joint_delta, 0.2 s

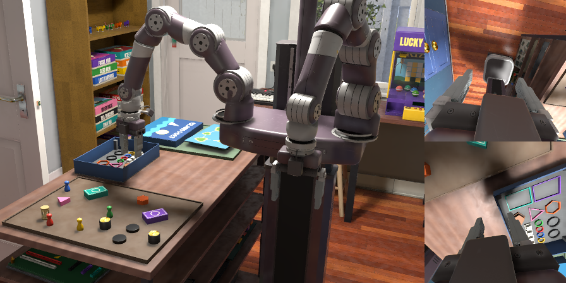R joints 89 35 25 99 4 21 -84, 71 -568 107, 2 -1 -100, -16 -99 1, 52. L joints -14 15 24 107 0 34 14, 400 104 213, 0 0 -100, 0 -100 0, 94. Torso joints 797. Base. Camera 1451 322 738, -87 -36 -34, -39 92 2

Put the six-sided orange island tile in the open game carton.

R434452533569563443569500 L500500500500501500499500 B500500500
